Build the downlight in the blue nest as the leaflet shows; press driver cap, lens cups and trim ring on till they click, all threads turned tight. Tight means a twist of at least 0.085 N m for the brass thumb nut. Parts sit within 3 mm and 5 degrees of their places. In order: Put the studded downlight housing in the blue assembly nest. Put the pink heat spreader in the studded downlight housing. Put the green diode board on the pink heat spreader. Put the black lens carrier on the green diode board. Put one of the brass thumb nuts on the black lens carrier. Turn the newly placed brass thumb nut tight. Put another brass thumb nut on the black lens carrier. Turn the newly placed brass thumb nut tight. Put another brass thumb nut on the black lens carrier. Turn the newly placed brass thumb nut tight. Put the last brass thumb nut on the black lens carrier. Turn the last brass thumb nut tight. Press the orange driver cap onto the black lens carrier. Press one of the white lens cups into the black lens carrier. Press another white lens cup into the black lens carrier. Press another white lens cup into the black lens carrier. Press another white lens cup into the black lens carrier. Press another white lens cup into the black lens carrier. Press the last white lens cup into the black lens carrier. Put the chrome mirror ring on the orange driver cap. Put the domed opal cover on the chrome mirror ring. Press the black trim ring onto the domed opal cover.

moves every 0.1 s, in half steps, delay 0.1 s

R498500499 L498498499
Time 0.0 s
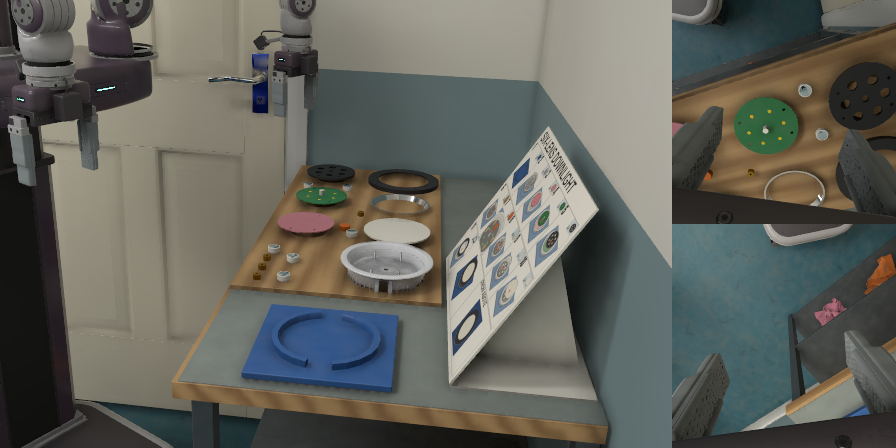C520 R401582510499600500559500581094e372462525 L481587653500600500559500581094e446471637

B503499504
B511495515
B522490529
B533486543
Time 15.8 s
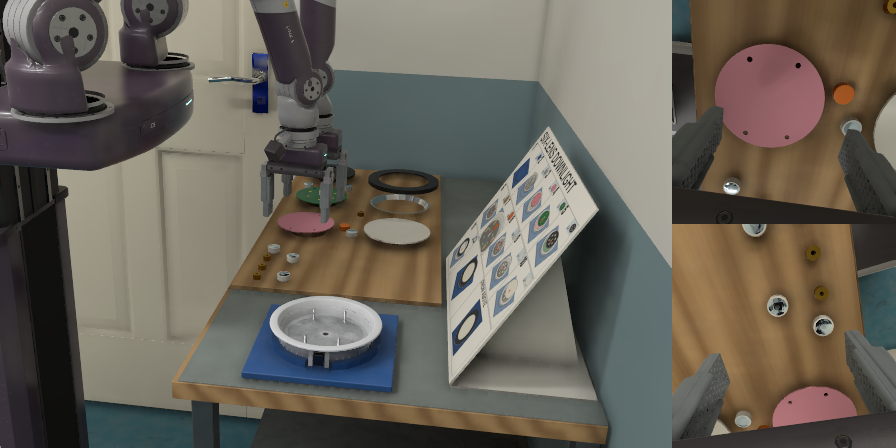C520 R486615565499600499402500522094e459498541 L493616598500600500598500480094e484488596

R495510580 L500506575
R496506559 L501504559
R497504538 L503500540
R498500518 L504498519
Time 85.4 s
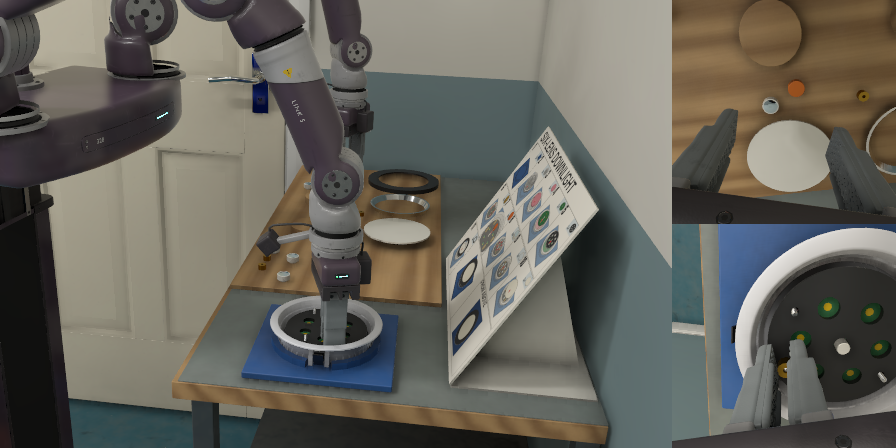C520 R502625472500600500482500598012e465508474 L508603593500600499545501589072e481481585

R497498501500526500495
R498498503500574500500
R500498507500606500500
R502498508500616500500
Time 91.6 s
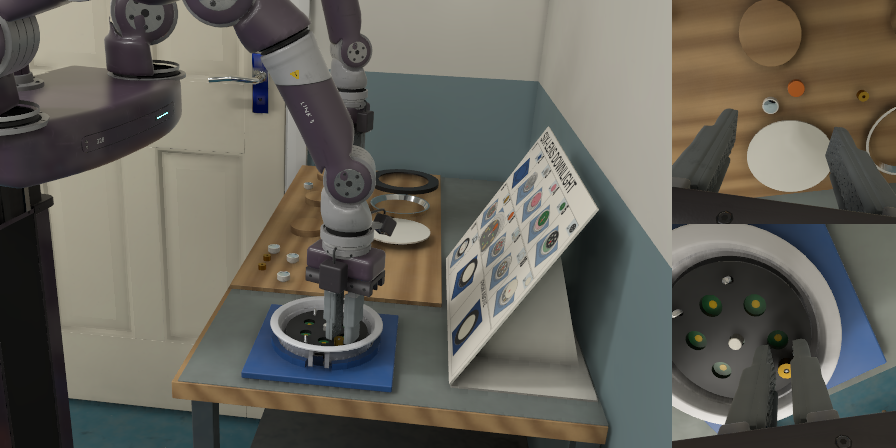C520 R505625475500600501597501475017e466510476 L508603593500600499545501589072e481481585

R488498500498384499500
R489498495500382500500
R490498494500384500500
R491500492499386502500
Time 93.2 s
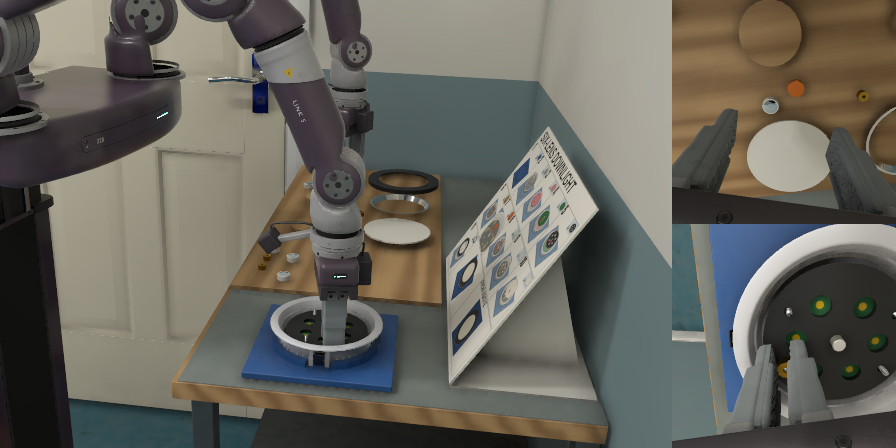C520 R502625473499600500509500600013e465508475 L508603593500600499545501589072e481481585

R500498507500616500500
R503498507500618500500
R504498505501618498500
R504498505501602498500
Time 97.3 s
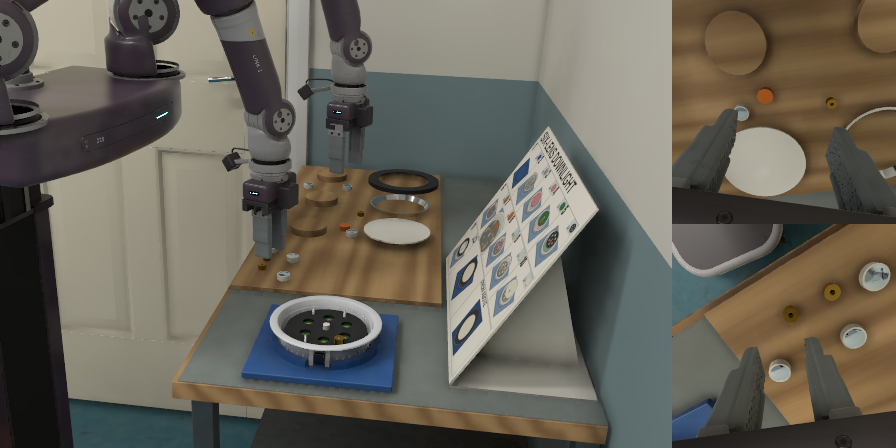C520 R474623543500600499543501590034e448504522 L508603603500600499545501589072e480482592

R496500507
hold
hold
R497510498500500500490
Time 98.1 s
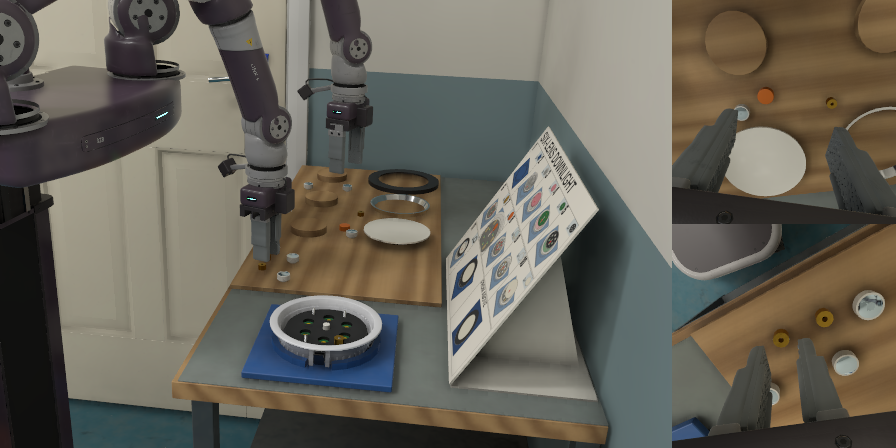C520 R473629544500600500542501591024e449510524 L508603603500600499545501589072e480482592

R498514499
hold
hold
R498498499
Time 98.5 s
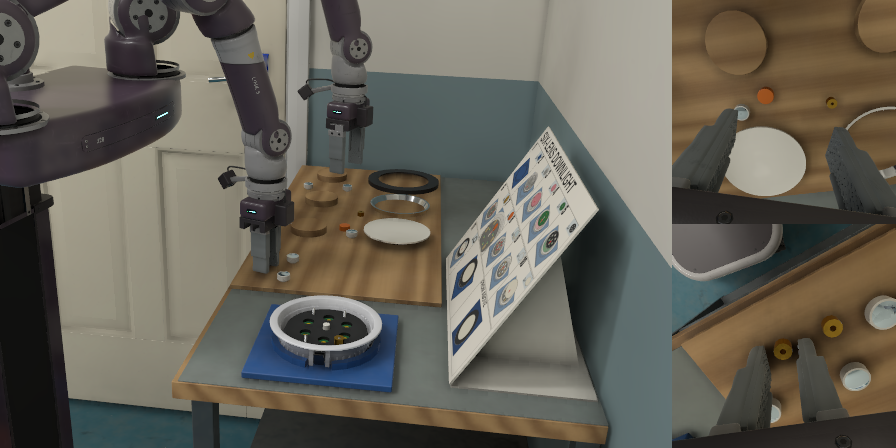C520 R473632544500600500542500591024e449512524 L508603603500600499545501589072e480482592

R498500499501500498483
hold
hold
hold
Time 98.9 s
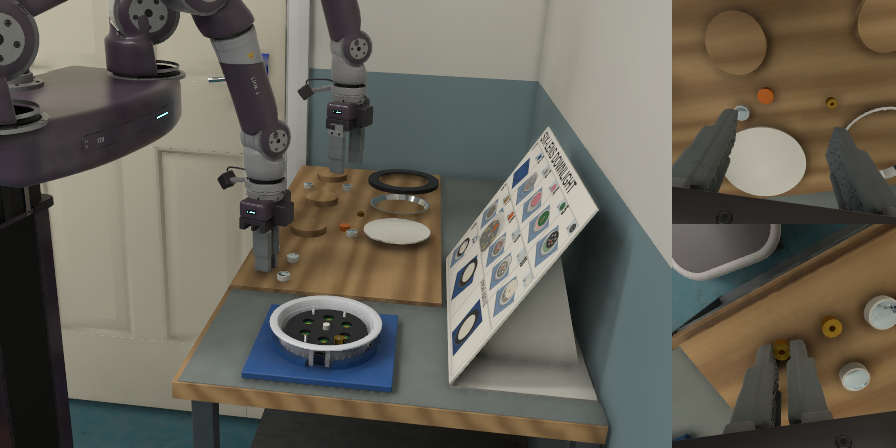C520 R474632544500600500542500591012e449512524 L508603603500600499545501589072e480482592

R498498499500500500495
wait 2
R499488497
R500478493
R507468478
R516462458500498500500
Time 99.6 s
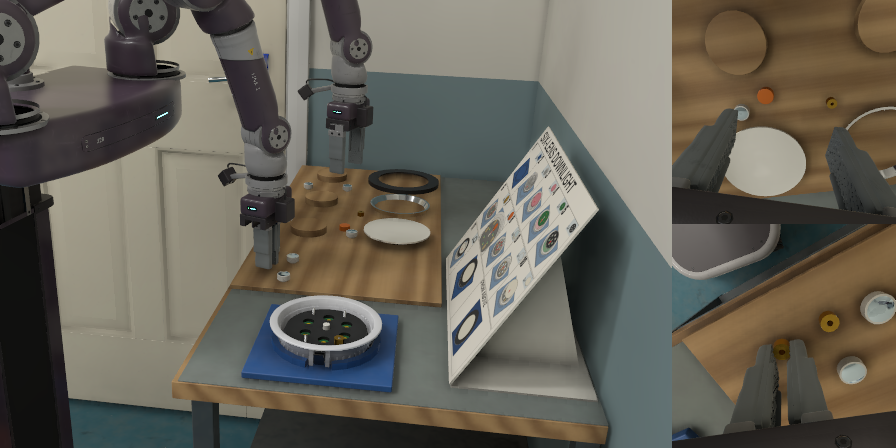C520 R474629543500600500542500591012e449508522 L508603603500600499545501589072e480482592

R528462433499494502500
R539470411499490502500
R546480399498478499500
R548488393498464499500
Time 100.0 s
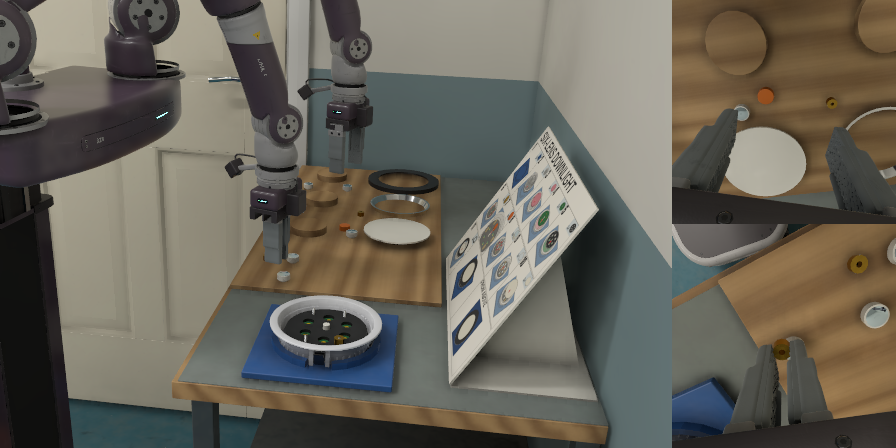C520 R481622528500600501536499593012e454502510 L508603603500600499545501589072e480482592

R548496393498454499500
R548500393498450499500
R544502400497452498500
R538502413497458498500
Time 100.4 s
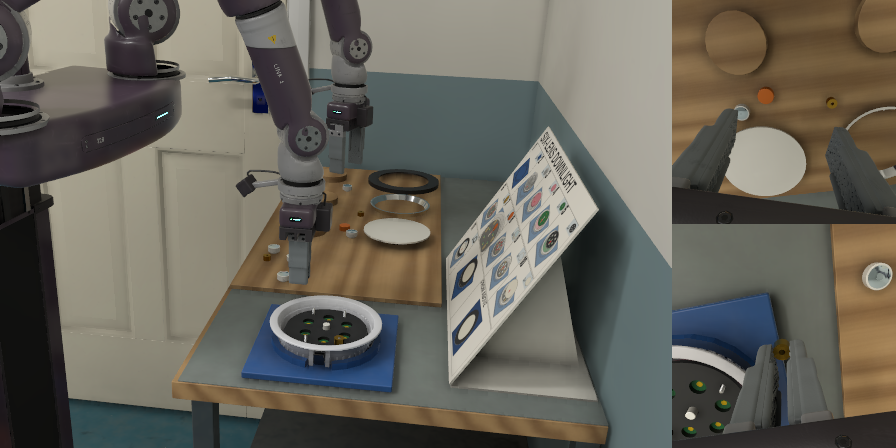C520 R492621505500600501503499600012e461502494 L508603603500600499545501589072e480482592

R526504439498470499500
R513504464498482499500
R505500484498492499500
R501500494
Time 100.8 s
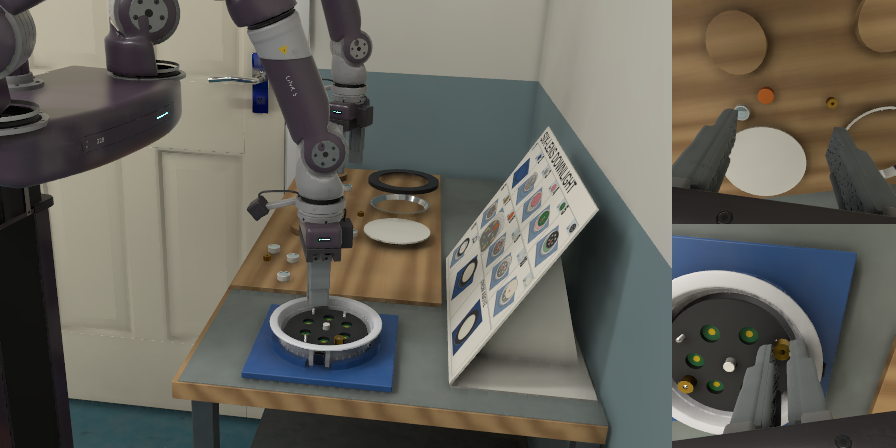C520 R497622494500600500484500599012e463504489 L508603603500600499545501589072e480482592

hold
hold
hold
hold
R497500501
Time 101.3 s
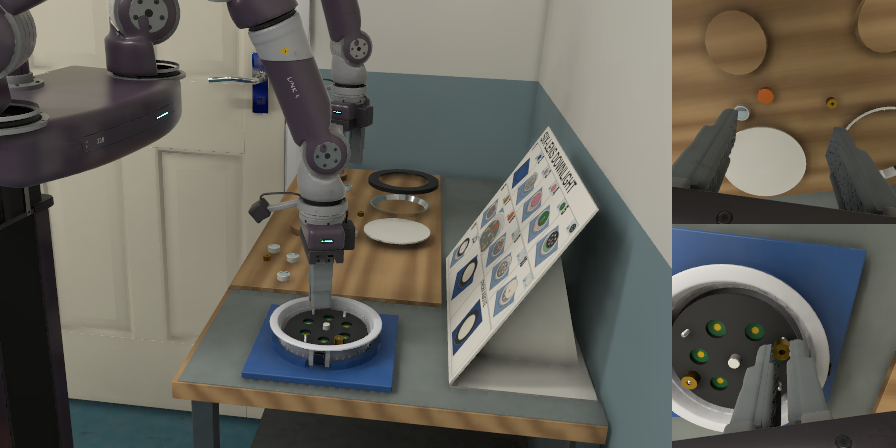C520 R497622494500600500483500599012e463504489 L508603603500600499545501589072e480482592

R497502501
R497504501
R498504499
R498506499
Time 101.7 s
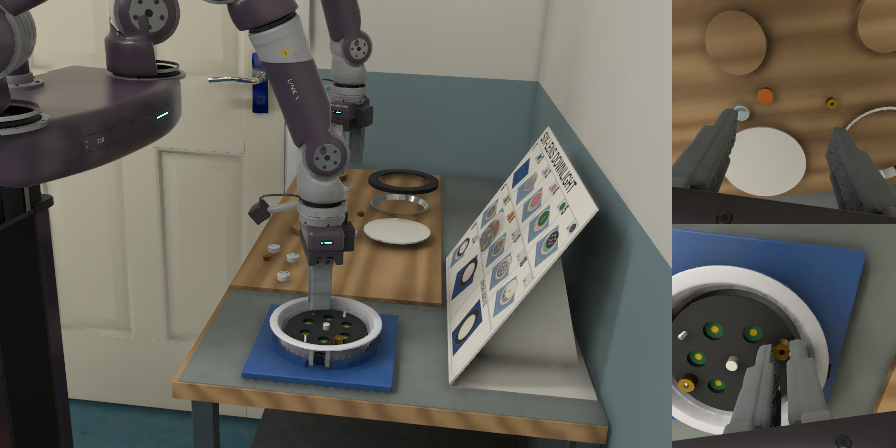C520 R497623494500600500483500599012e463505489 L508603603500600499545501589072e480482592

R498508499
R498508499
R498506499
R498506499
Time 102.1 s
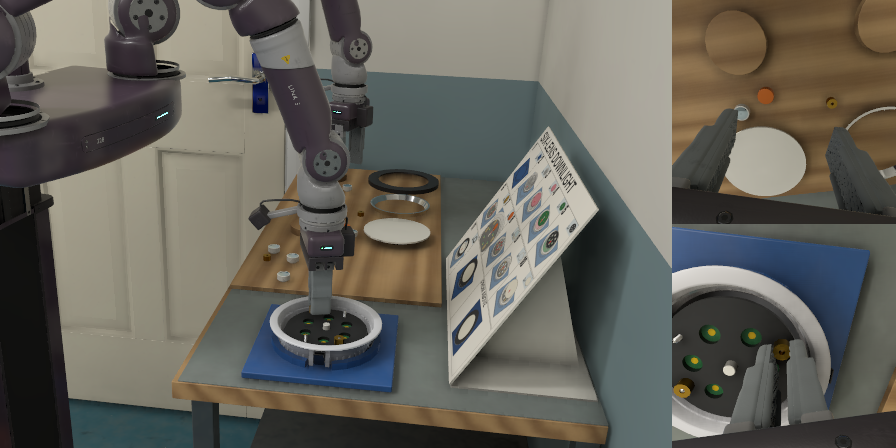C520 R497625494500600500483500599012e463507489 L508603603500600499545501589072e480482592

R498506499
R498498499
hold
hold
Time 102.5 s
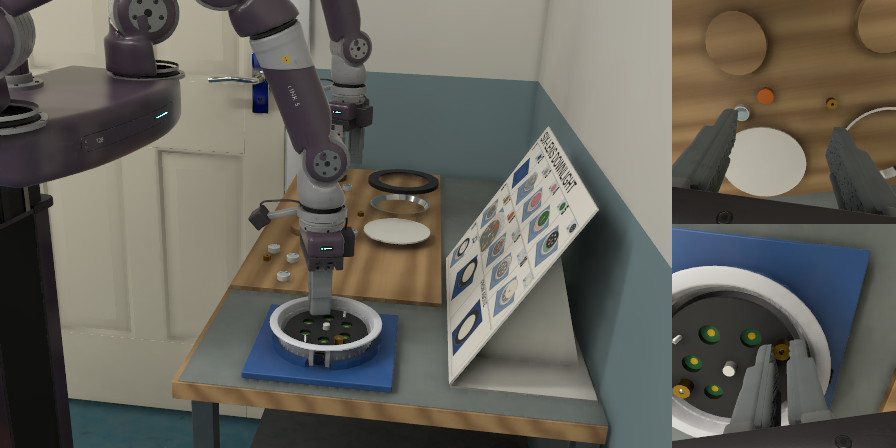C520 R497625494500600500483500599012e463507489 L508603603500600499545501589072e480482592

hold
hold
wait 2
R497498498500506500500
R496500495500542500500
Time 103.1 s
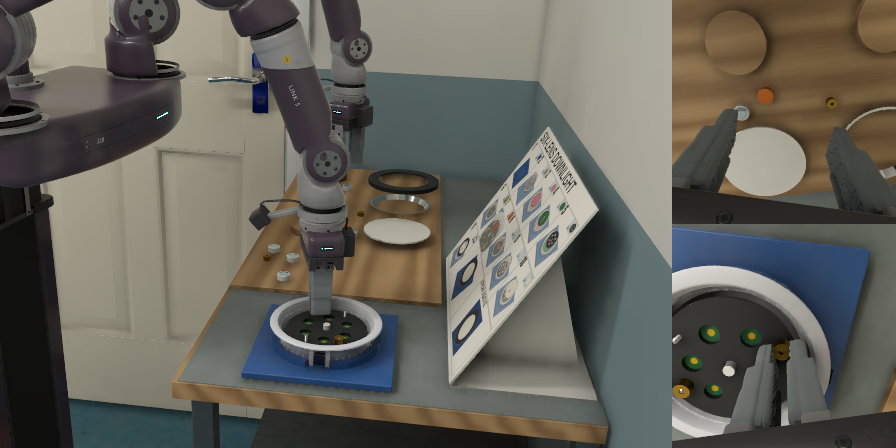C520 R497625494500600500484500599012e463507489 L508603603500600499545501589072e480482592

R497500493500580500500
R495500492500598500500
R495500492500602500500
R493500493500602500500
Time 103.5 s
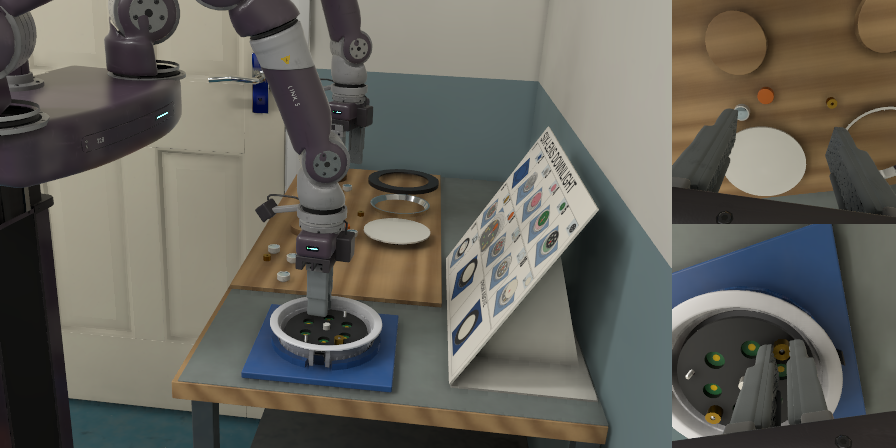C520 R497625493500600500541500591012e464506488 L508603603500600499545501589072e480482592

R493500493500602500500
R492500495500600500500
R492500495500600500500
R492500497500602500500
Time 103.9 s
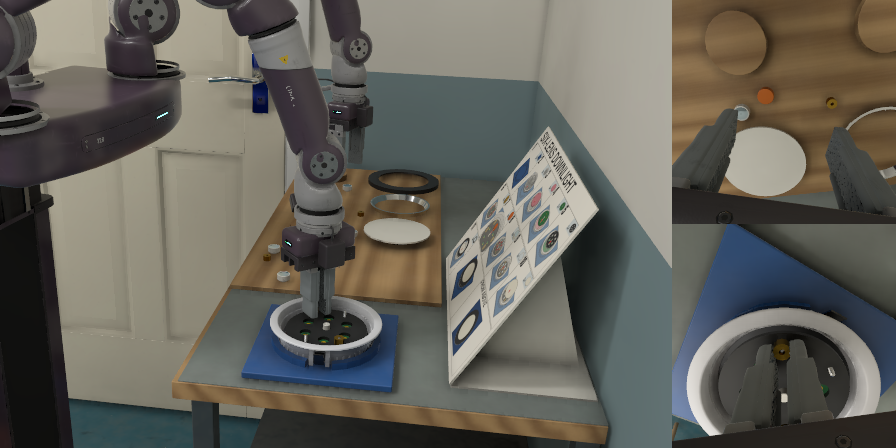C520 R496625492500600500593500537012e463506488 L508603603500600499545501589072e480482592

R492500497500602500500
R493500500501602498500
R493500500501602498500
R492500502500602500500
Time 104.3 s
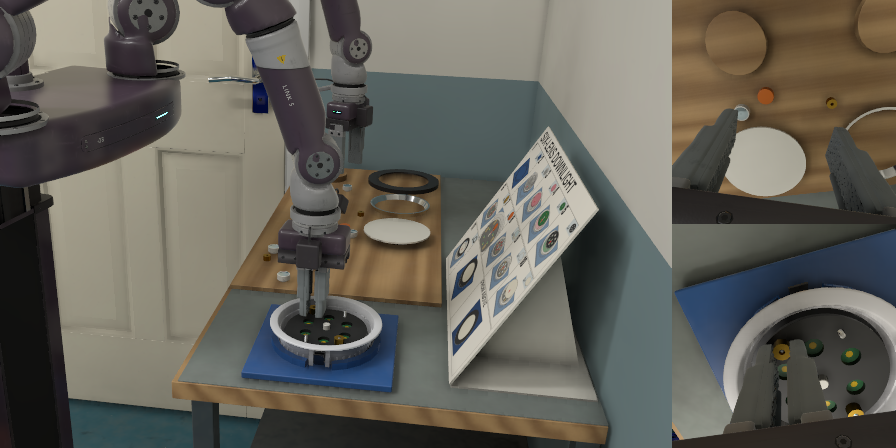C520 R494625492500600500592500462012e463505488 L508603603500600499545501589072e480482592

R493500503500596500510
R496500502500560500505
R497498501502512501500
R501498498500452500500
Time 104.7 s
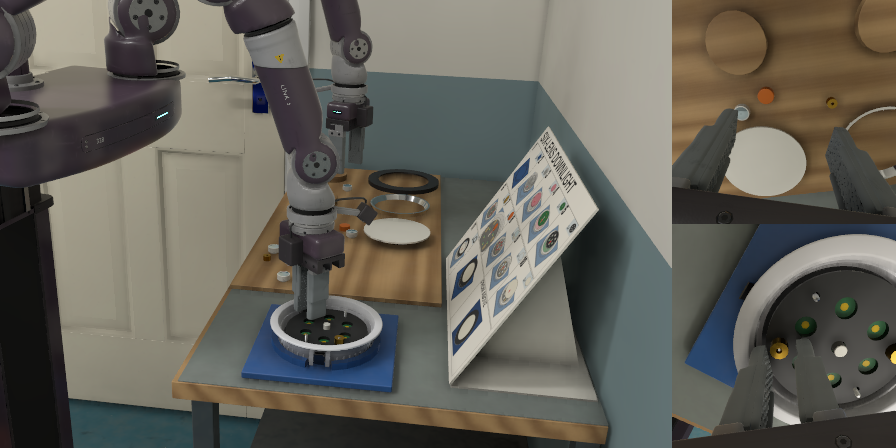C520 R494625492500600500559500419017e463505488 L508603603500600499545501589072e480482592

R503498495500406500500
R505498496500388500500
R505498496500384500500
R504498498500384500500
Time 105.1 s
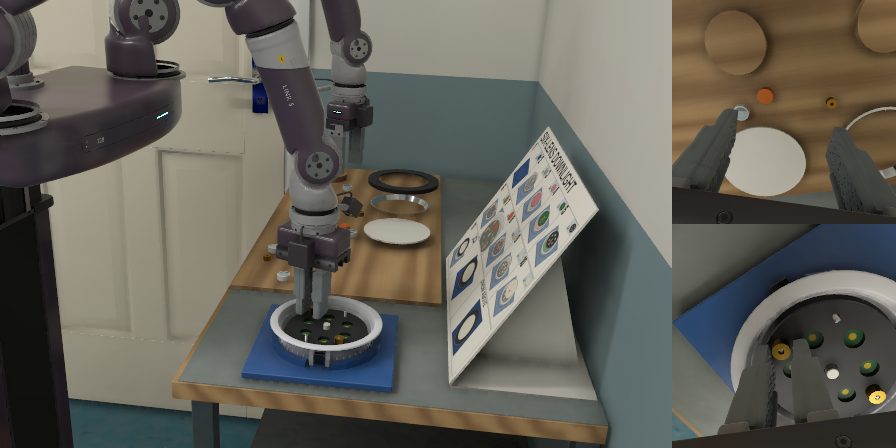C520 R495625492500600499597500474017e463506488 L508603603500600499545501589072e480482592

R506498499500384500500
R506498501500382500500
R503498502500384500500
R502498504500384500500
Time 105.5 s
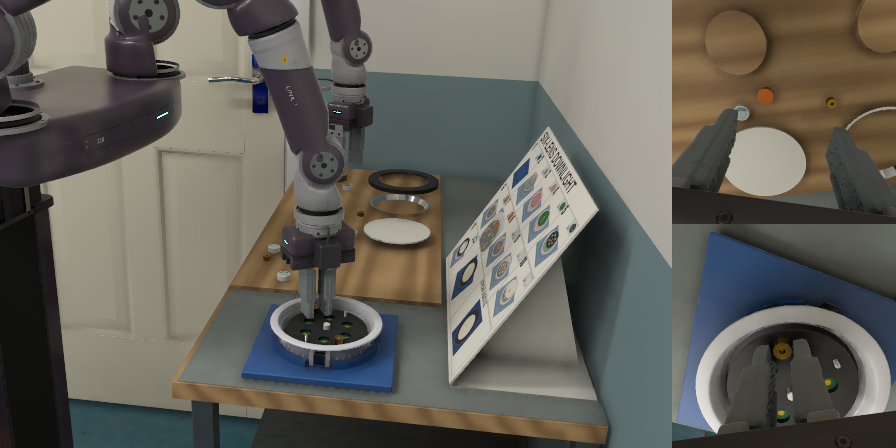C520 R496625492500600500581500558017e463506488 L508603603500600499545501589072e480482592

R501498506500384500500
R501498506500396500500
R500500504500410500500
R498500503500430500500
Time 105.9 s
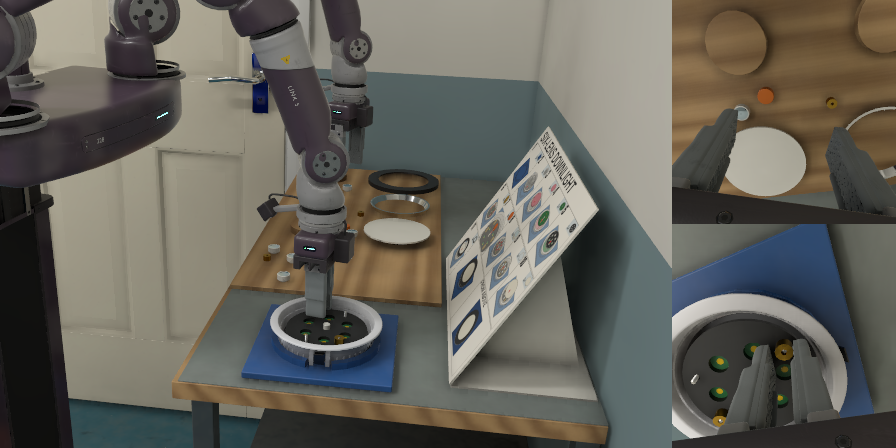C520 R497625493500600500513500599017e464507489 L508603603500600499545501589072e480482592

R496498502500452500490
R497498501500476500500
hold
R498498499
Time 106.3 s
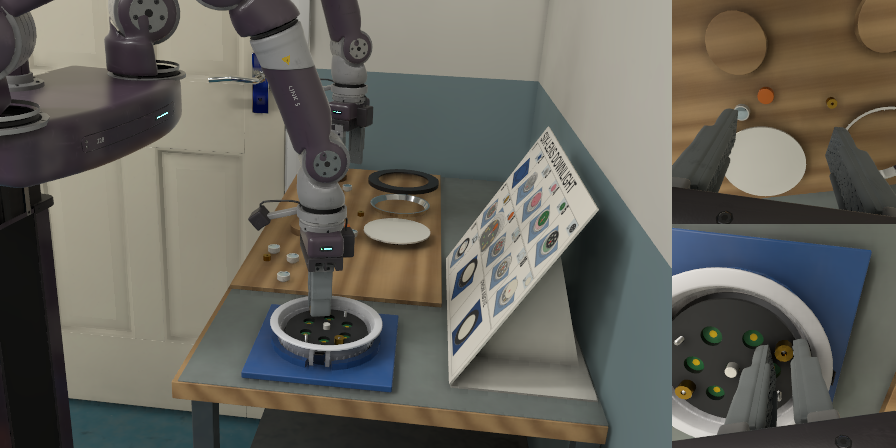C520 R497625494500600500483500598017e464507489 L508603603500600499545501589072e480482592

hold
hold
R498498499501508498500
R498498496501550498500
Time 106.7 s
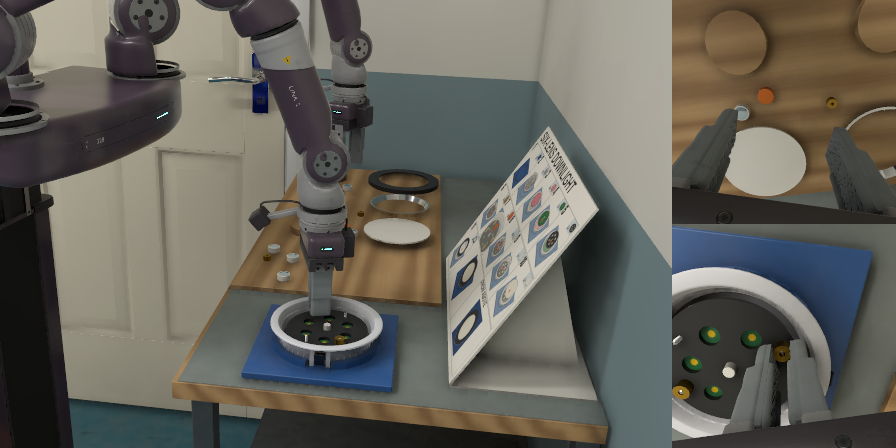C520 R497625494500600500484500599013e464507489 L508603603500600499545501589072e480482592

R497498493500594500500
R496498491502614501500
R494498491500618500500
R493498493500618500500
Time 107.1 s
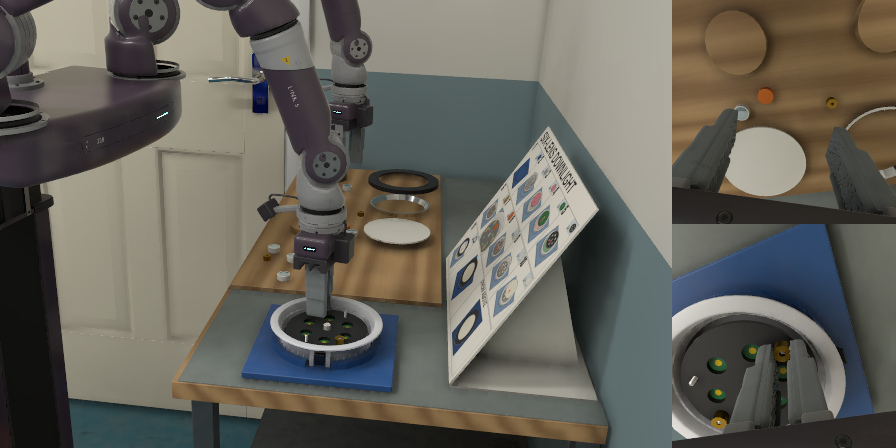C520 R497625493500600500551500586013e464506488 L508603603500600499545501589072e480482592

R492498495500618500500
R492498495500620500500
R490498496501616498500
R489498498501616498500
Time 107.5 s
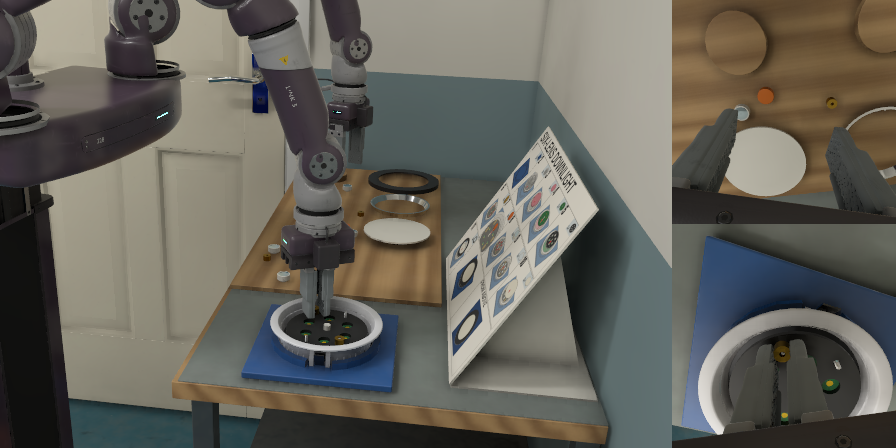C520 R495625492500600500599500515012e463506488 L508603603500600499545501589072e480482592

R490498501500620500500
R492498502502618501500
R492498502502612501500
R494498501500568500500
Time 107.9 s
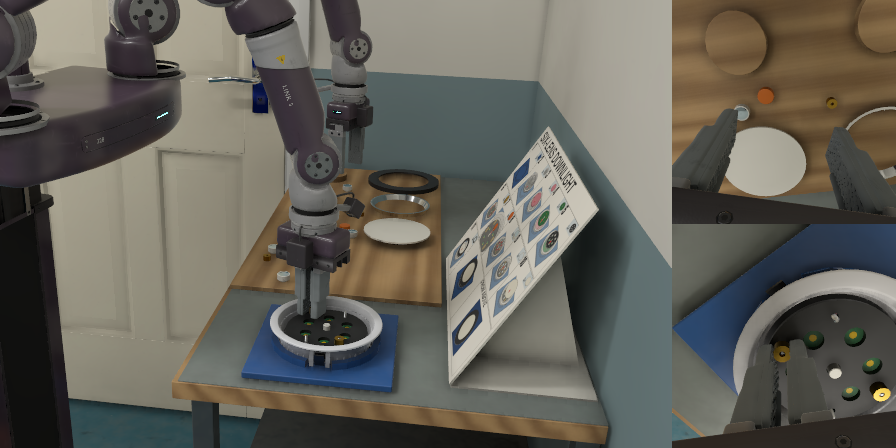C520 R494625492500600500573500432012e463505488 L508603603500600499545501589072e480482592

R497498501500524500500
hold
hold
R498498499500500500510
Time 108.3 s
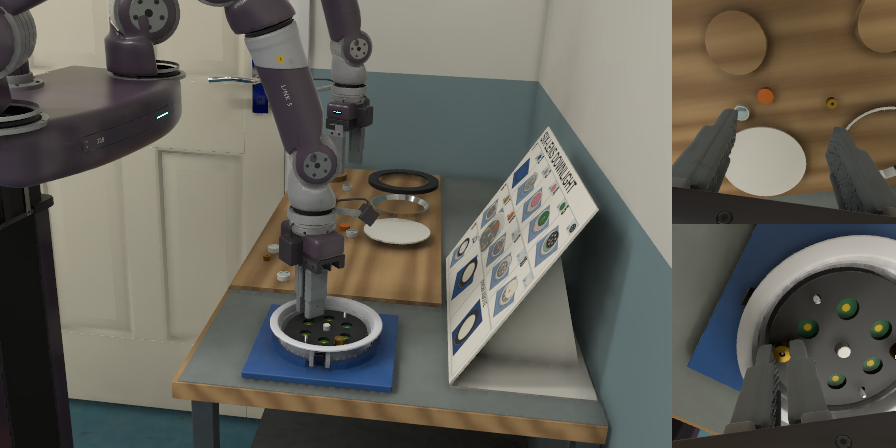C520 R494625492500600500558500419012e463505488 L508603603500600499545501589072e480482592

R498498499500500500505
hold
R496498500
R497498498501490498500
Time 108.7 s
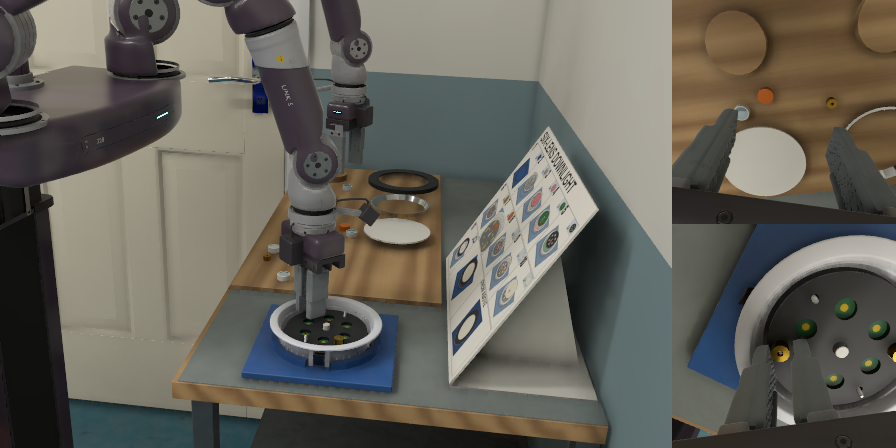C520 R494625493499600500558500419017e463505488 L508603603500600499545501589072e480482592

R499498497501450498500
R503498495500408500500
R503498495500388500500
R505498496500384500500
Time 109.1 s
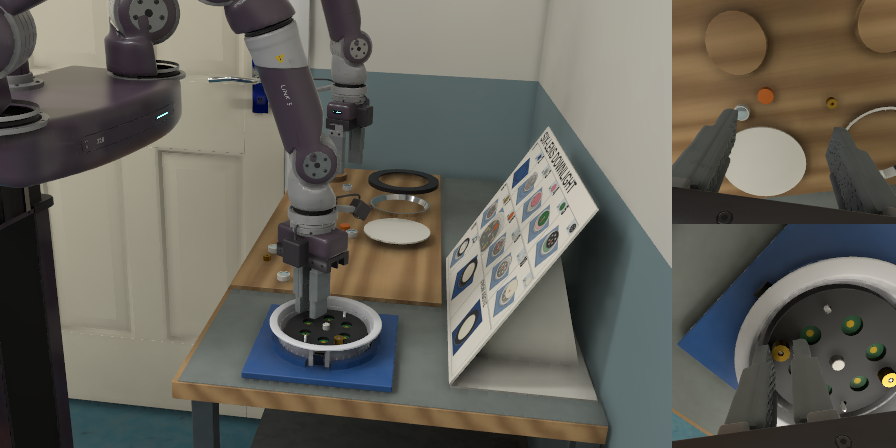C520 R494625492500600500589500454017e463506488 L508603603500600499545501589072e480482592

R506498499498384499500
R506498499498384499500
R504498500500384500500
R503498502500384500500
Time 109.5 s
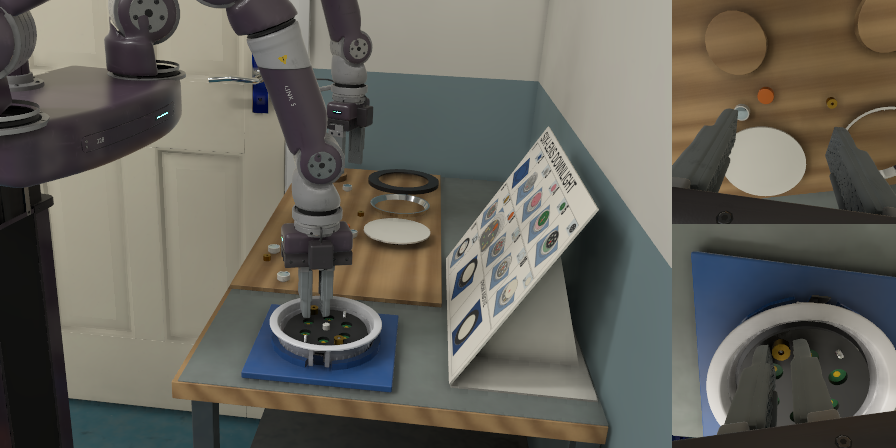C520 R496625492500600500592500539017e463506488 L508603603500600499545501589072e480482592

R504498505500382500500
R503498507500386500500
R501498506500394500500
R500500504500408500500
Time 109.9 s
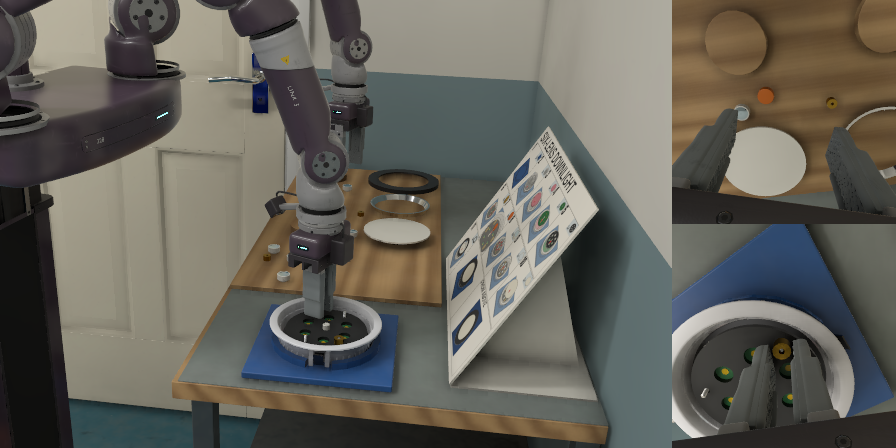C520 R497625493500600500531500595017e464506488 L508603603500600499545501589072e480482592

R498500503500430500500
R496498502500454500490
R497498501500476500500
hold
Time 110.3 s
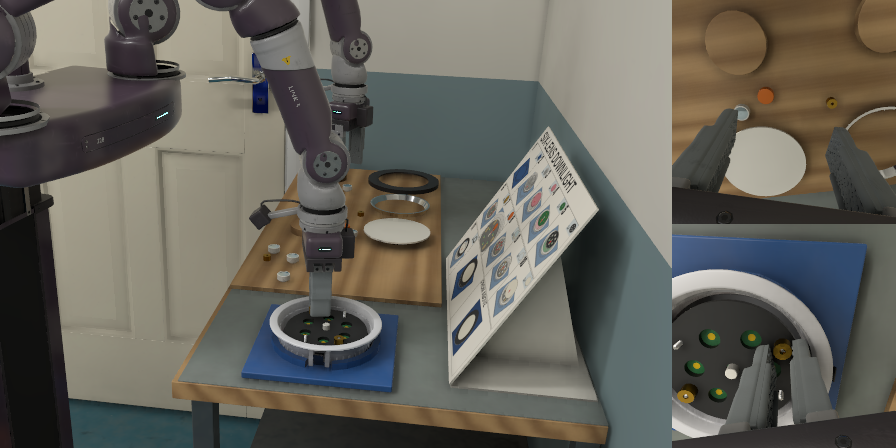C520 R497625494500600500484500599013e464507489 L508603603500600499545501589072e480482592

hold
R497498498501508498500
R498498496501550498500
R498498492500594500500
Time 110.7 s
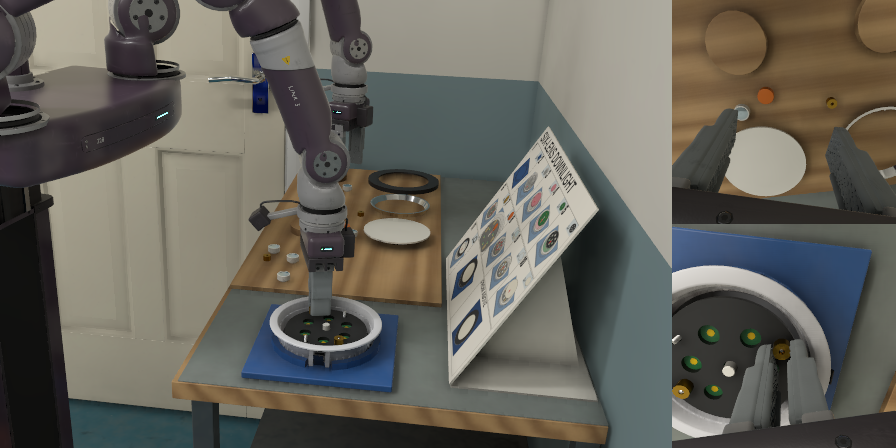C520 R497625494500600500490500599013e463507489 L508603603500600499545501589072e480482592

R496498491500614500500
R494498491500618500500
R493498493502620501500
R492498495502620501500
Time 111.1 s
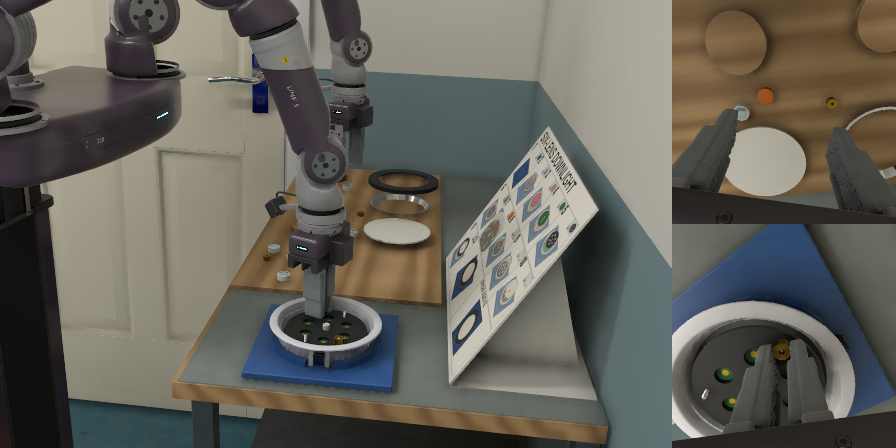C520 R497625492500600500569500573013e463506488 L508603603500600499545501589072e480482592

R490498496500618500500
R490498496500618500500
R491498499500618500500
R490498501500618500500
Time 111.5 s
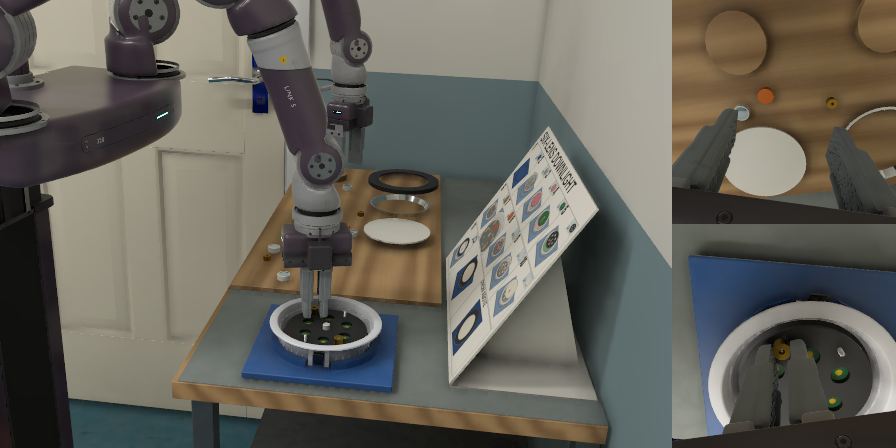C520 R495625492500600500600500492013e463506488 L508603603500600499545501589072e480482592

R492498502501618498500
R492498502501610498510
R494498501500570500504
hold
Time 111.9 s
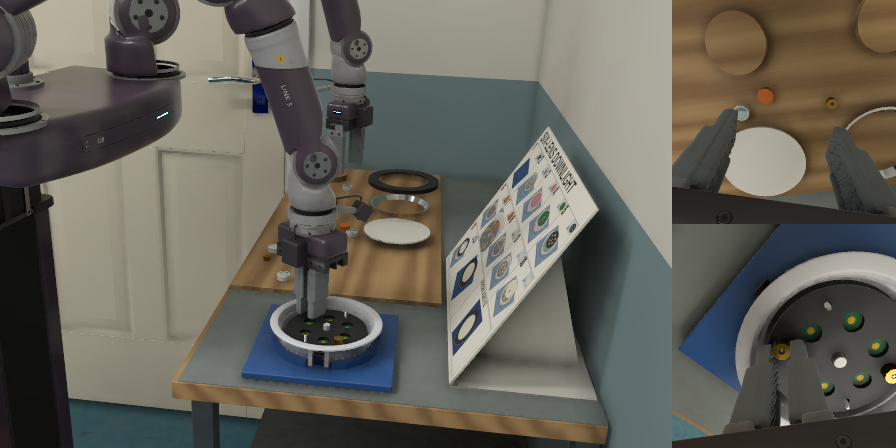C520 R494625492500600500561500421022e463505488 L508603603500600499545501589072e480482592

hold
R498498499500492500500
R499498497500450500500
R503498495500406500500
